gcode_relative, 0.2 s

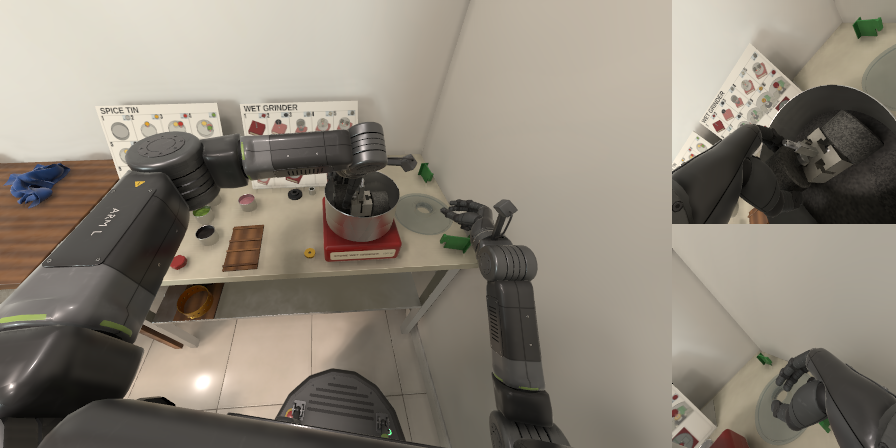R 555 -246 146, 72 58 -38, 62 -79 -4, 19, tips 15 30 124, 23 64 125, 6 64 125, -10 40 66, -21 39 59. L 546 44 175, -4 20 -98, -98 -20 0, 61, tips 15 -10 125, 24 -86 125, 7 -86 125, -10 -43 56, -22 -42 51. Base. Head 7 47. Camera 86 9 578, 66 8 -75, 12 -99 0

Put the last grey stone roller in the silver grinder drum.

T1 G91 G1 X0.0 Y0.0 Z0.0 A0.0 B0.0 C0.0 S19.9
T2 G91 G1 X-0.3 Y-0.7 Z-14.3 A-0.5 B0.0 C-0.5 S46.4
